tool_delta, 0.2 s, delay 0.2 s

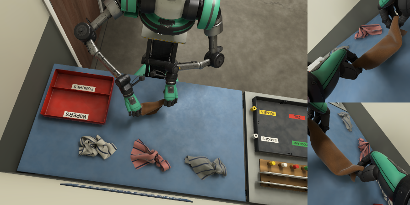R -20 1152 386, 5 99 -10, 48 -11 -87, 0, tips 14 43 123, 18 58 126, 4 56 125, -12 50 122, -28 52 110. L 154 1157 448, 1 99 -12, -3 12 99, 0, tips 16 -45 122, 21 -62 125, 4 -57 125, -13 -54 122, -28 -56 109. Base. Camera 2083, 6 93 36, 100 -7 0

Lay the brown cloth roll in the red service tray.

R480523486497501489500t505525488i501482493m501493497r500501500l500500500 L512487486503499490500t502478489i499518493m500506497r500500500l500500500
